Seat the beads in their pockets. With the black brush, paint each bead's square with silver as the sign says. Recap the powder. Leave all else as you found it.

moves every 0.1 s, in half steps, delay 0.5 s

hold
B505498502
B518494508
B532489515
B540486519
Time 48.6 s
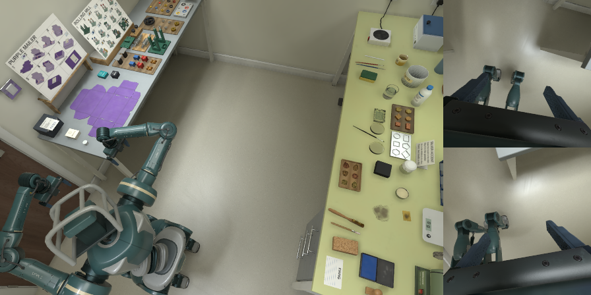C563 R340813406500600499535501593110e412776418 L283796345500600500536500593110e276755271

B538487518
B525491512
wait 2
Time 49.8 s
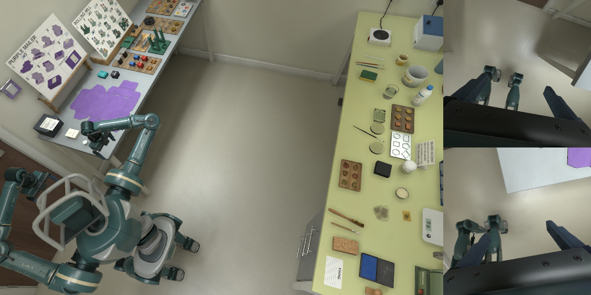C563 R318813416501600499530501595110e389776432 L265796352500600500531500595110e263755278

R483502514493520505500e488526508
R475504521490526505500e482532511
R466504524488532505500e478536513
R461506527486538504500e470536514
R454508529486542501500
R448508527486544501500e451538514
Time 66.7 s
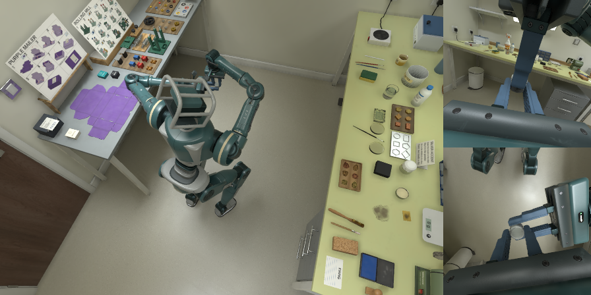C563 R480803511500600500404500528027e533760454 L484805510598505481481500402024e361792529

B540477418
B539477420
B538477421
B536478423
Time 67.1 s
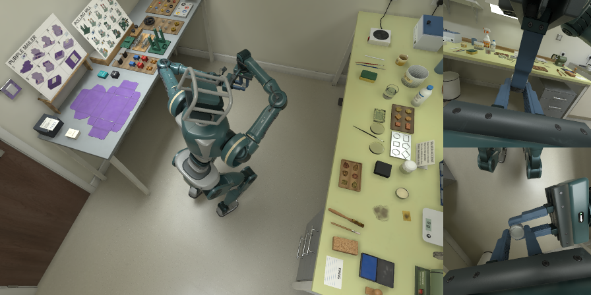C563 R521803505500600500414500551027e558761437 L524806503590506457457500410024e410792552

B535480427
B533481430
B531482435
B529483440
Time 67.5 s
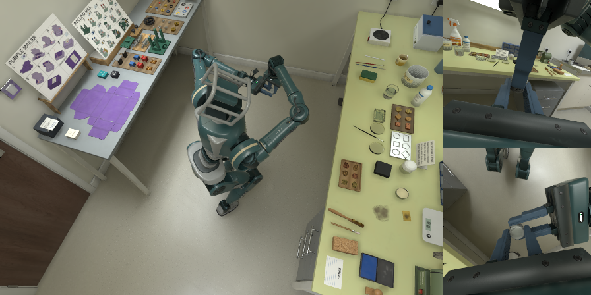C563 R559803489500600500429500571027e578761413 L562806486577506436436500423024e463792562

B527484444
B524486451
B521489458
B518491464
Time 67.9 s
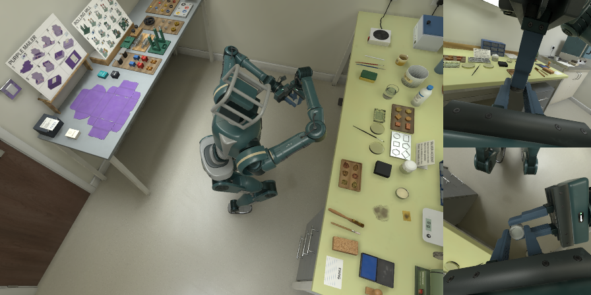C563 R588803467500600500447500585027e590761390 L590806464561506421421500439024e509792560

B514493471
B511494477
B508496485
B504498492
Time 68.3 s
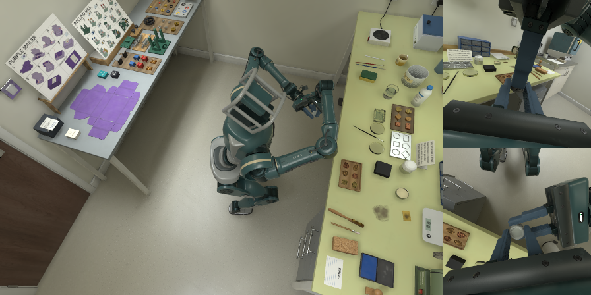C563 R606803447500600500461500592027e595761372 L608806443547506412412500453024e541792552

hold
hold
hold
hold
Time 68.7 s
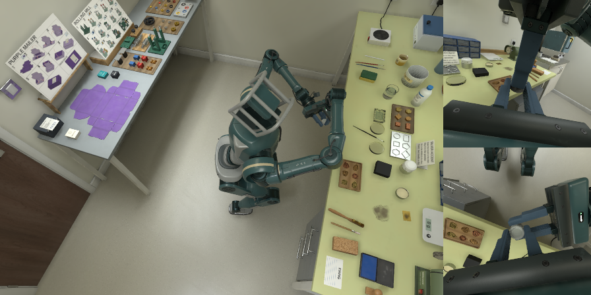C563 R614803436500600500469500595027e597761363 L615806432539506408408500460024e556792547

R500500500 L500500500
B501501500
B502503499
B503506498
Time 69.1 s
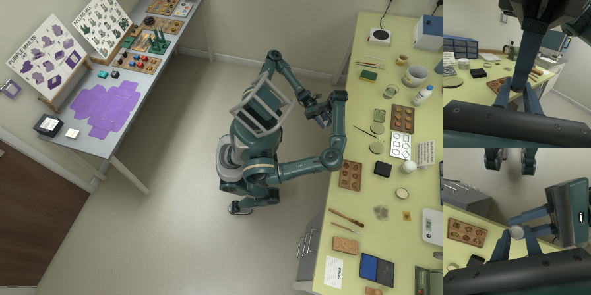C563 R615803435500600500470500595027e596760363 L616805431539506408408500461024e557792546

B505508498
B507510497
B508513496
B509515496
B510516496
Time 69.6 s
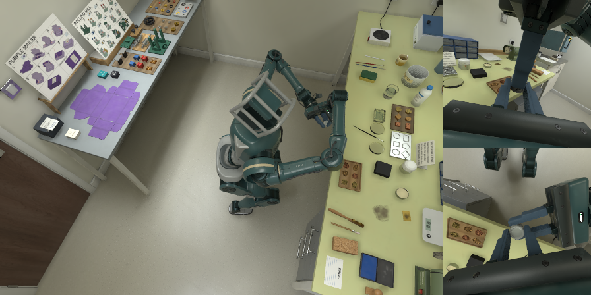C563 R615803435500600500470500595027e597760364 L616805432539506408408500461024e558792547

B512518495
B513521494
B515523493
B516525493
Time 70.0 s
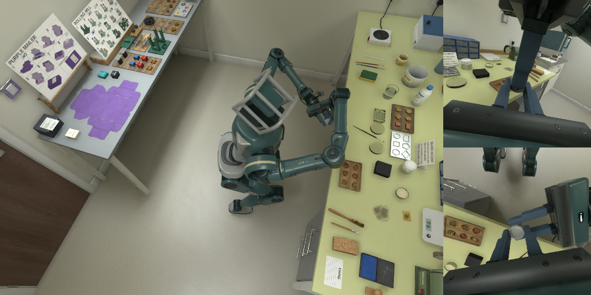C563 R619803439500600500471500596027e600760368 L620805436538506408407500462024e563792552

B517527492
B517528492
B519529492
B520530491
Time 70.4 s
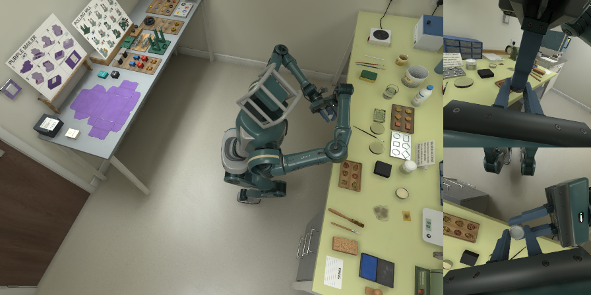C563 R625803446500600500473500596027e605760375 L626805442536506407407500464024e571792560

B521533491
B521534491
B522535490
B523535489
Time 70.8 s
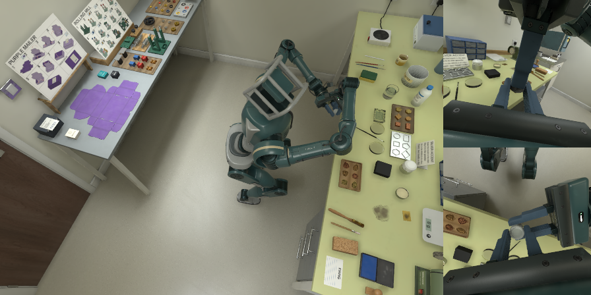C563 R634803455500600500475500597027e613760385 L634805451534506406406500466024e583792571

B524537489
B523537490
B524539489
B525539489
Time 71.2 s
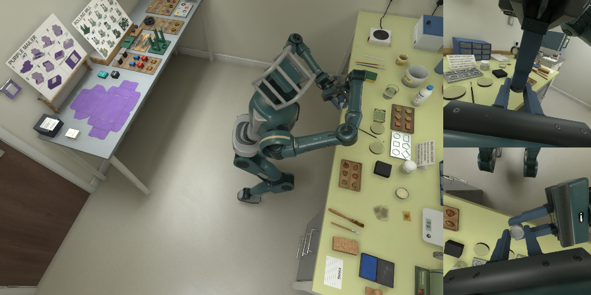C563 R645803466500600500478500597027e622760397 L645805462531506405405500469024e597792583

B526539489
B526540489
B525540489
B525540488
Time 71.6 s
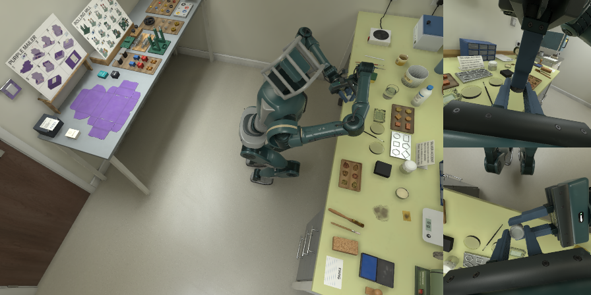C563 R657803477500600500481500598027e632760409 L658805473528506404404500472024e614792596

B525539488
B525539489
B525539489
B524538489
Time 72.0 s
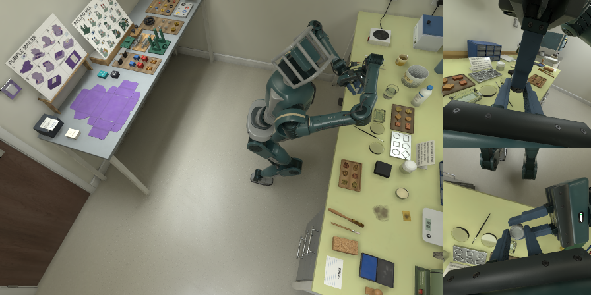C563 R671803489500600500484500599027e644760422 L672805485525506403403500475024e632792610

B524537489
B524537490
B523537490
B522535490
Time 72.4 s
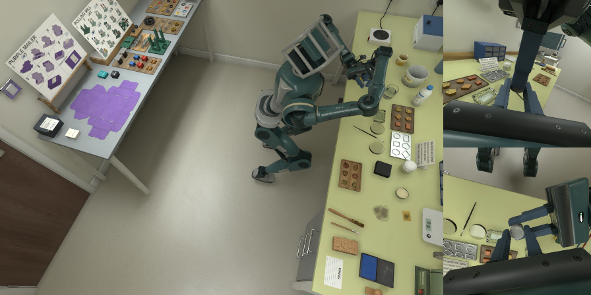C563 R685803501500600500488500599027e656760434 L686805497521506402402500479024e651792622

B521533490
B520532491
B520531491
B519529492
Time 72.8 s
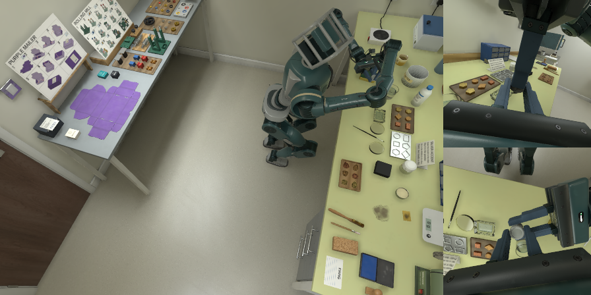C563 R699803511500600500491500600027e667760446 L700806507518506402402500482024e668792634

B518528492
B517527493
B515525493
B514522494
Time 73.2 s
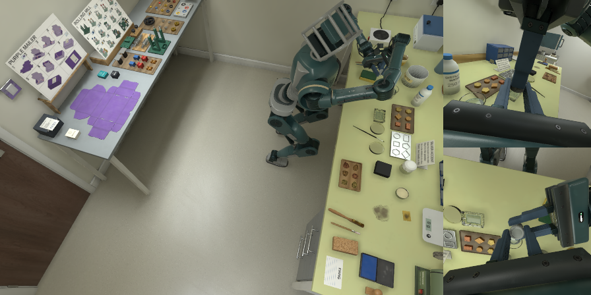C563 R712803520500600500494500600027e678760455 L712805516515506401401500485024e684792643

B513520494
B512519494
B511517495
B509514496
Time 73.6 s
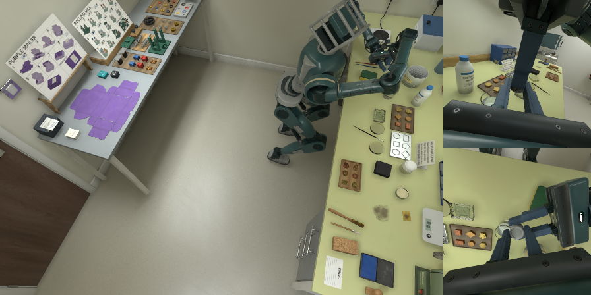C563 R723803527500600500496500600027e687760463 L723805523513506401401500487024e697792651

B507512497
B506510497
B505508498
B504506498
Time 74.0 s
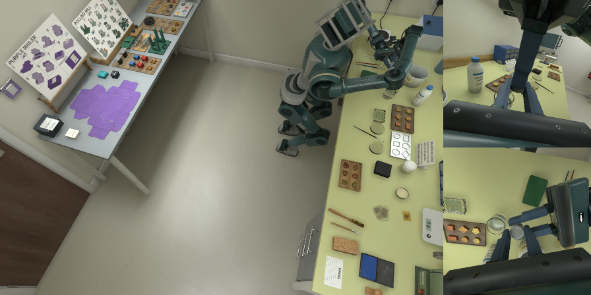C563 R730803532500600500498500600027e693760468 L730806528511506401401500489024e707792655

hold
hold
hold
R500500500500474500500
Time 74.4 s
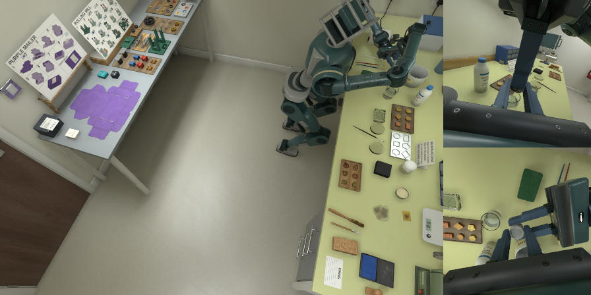C563 R735803534500600500499500600027e697760471 L735805531510506401401500490024e712792658

R500500500500448500500
R500500500499424502500
R500500500497406500500
R500500500500402500500
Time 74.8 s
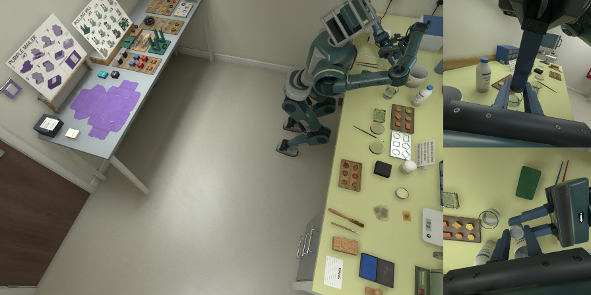C563 R736803535500600500499500600027e697760471 L736805531510506401400500490024e713792659

R498500499500400500500e500502497
R500500500500402500500e495492496
R500500500499400502500
R500500500499402502500
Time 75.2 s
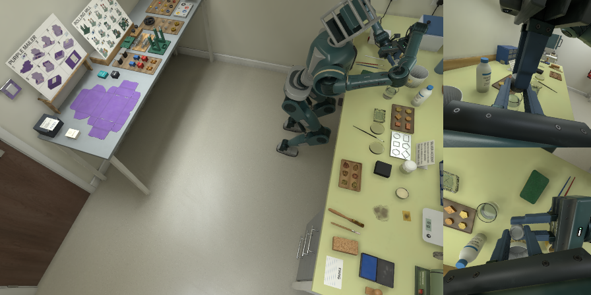C563 R736803535500600500457500590027e698763472 L736805531510506401401500490024e713792659

R501500498499400502500e499496502
R500500500500400500500
R500500500500400500500
R500500500499400502500e500502500
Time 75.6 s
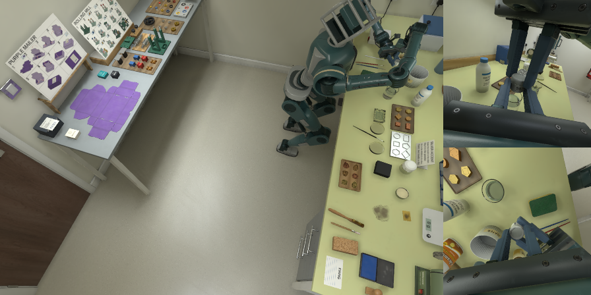C563 R736803535500600500407500537027e698763472 L736805531510506401401500490024e713791659

R500500500497400500500e496486502
R500500500498402499500
R501500498499402502500
R501500498499402502500e502506501
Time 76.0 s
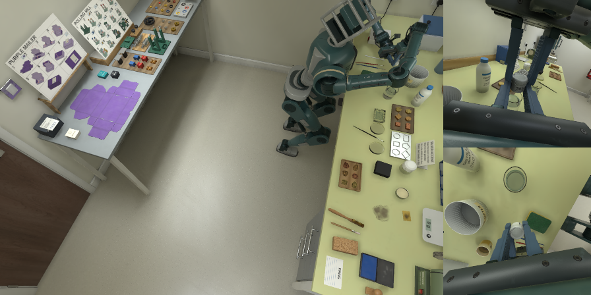C563 R736803535500600501407500464027e698764471 L736806531510506401401500490024e713792659

R500500500499402502500e496490502
R500500500497402500500
R500500500498404499500
R500500500500416500500
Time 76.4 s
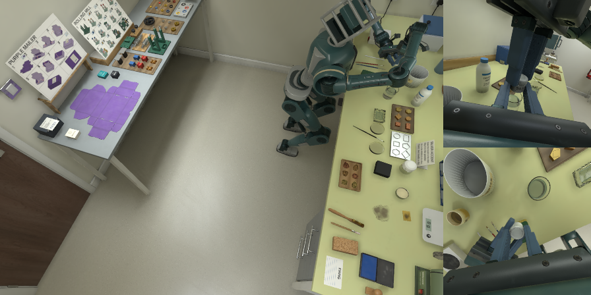C563 R736803535500600501457501410027e698764471 L736805531510505401401500490024e713792659

R501500498499434502510
R500500500497464500508
R500500500498488499500
hold
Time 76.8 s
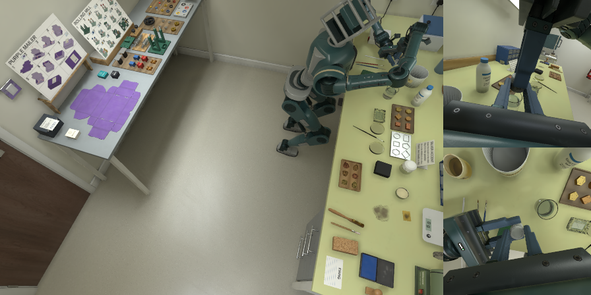C563 R736803535500600500529500404027e698764471 L736805531510505401401500490024e713792659

R500500500500504500500
R500500500500528500500
R500500500500556500500
R500500500500580500500e493482499
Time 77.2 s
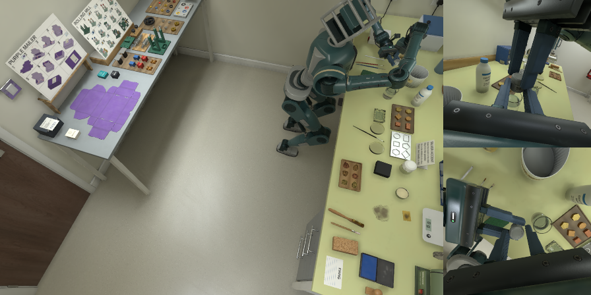C563 R736803535500600500564500423035e699765472 L736805531510506401400500490024e713792659

R500500500503598500500
R500500500503606500500
R500500500500606500500
R500500500500608500500
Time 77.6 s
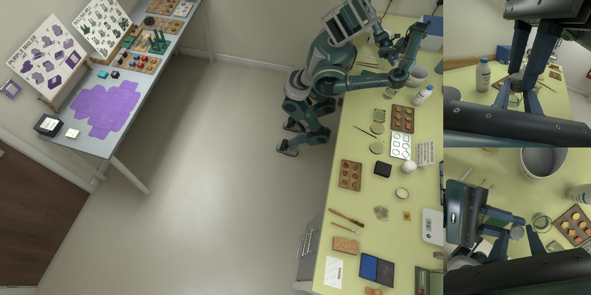C563 R736803535500600500553500415035e699764472 L736805531510506401400500490024e713792659

R500500500501606498500
R500500500501606498500
R500498500503608500500e489476501
R500500500503608500500
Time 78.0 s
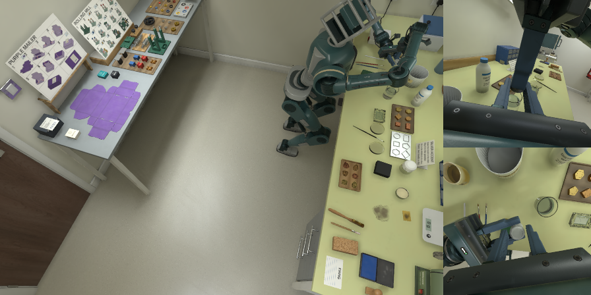C563 R736803535500600500482500402035e697761472 L736805531510506401400500490024e713792659

R500500500500606500500
R500500500500606500500
R500500500501604498500
R498500499501590498500
